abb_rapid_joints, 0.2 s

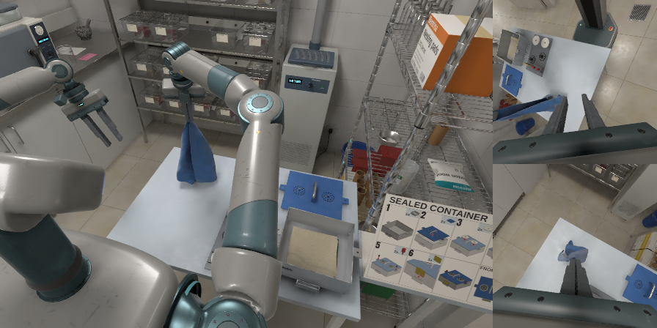R joints 108 -3 -94 60 -83 82 42, 726 136 351, 27 11 -96, 37 -93 0, 2. L joints 109 65 -98 98 119 -85 61, 572 361 309, 0 -41 -91, -47 81 -36, 35. Torso joints 767. Base. Camera -52 -285 912, 71 19 -68, 27 -96 2
T_ROB_R: MoveAbsJ [108.0,-3.2,-93.6,60.4,-83.3,82.0,42.4], vmax, fine, tool0;
T_ROB_R: g_MoveTo 1.9;
T_ROB_L: MoveAbsJ [108.6,65.2,-97.5,97.6,119.0,-85.1,61.1], vmax, fine, tool0;
T_ROB_L: g_MoveTo 35.4;
Set_torso [767.4];
Set_base [0.0,0.0,0.0];

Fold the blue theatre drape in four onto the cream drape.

T_ROB_R: MoveAbsJ [110.5,-6.0,-92.2,54.7,-78.2,89.5,45.3], vmax, fine, tool0;
T_ROB_R: g_MoveTo 2.9;
T_ROB_L: MoveAbsJ [107.0,66.9,-97.3,95.8,124.4,-83.8,66.6], vmax, fine, tool0;
Set_base [0.1,-0.2,0.0];
